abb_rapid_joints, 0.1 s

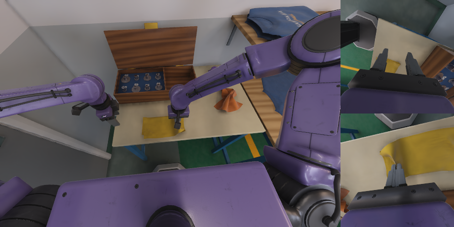R joints 127 18 44 120 -53 -56 94, 384 -70 54, 0 0 -100, 0 100 0, 2. L joints 139 58 40 130 -51 -84 3, 390 226 125, 0 0 -100, 99 17 0, 50. Torso joints 699. Base. Head -6 60. Camera 116 -7 607, 49 -5 -87, -10 -100 0
T_ROB_R: MoveAbsJ [127.3,17.9,44.3,119.9,-52.7,-56.3,93.6], vmax, fine, tool0;
T_ROB_R: g_MoveTo 2.3;
T_ROB_L: MoveAbsJ [138.5,58.0,40.0,129.8,-50.8,-84.1,2.6], vmax, fine, tool0;
T_ROB_L: g_MoveTo 49.7;
Set_torso [698.5];
Set_base [0.0,0.0,0.0];
Set_head [-5.6,60.2];

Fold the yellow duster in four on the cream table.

T_ROB_R: MoveAbsJ [126.8,17.6,44.0,119.7,-53.3,-55.7,93.7], vmax, fine, tool0;
T_ROB_R: g_MoveTo 1.7;
